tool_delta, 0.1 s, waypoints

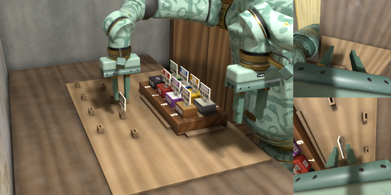R -81 452 991, 1 100 0, -94 1 -34, 22. L 228 382 720, 0 100 -1, -94 0 -34, 45. Base. Camera 541, 0 42 91, 100 1 0

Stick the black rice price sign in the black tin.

R500500507499501499500 L500500499500500500500 B500500500
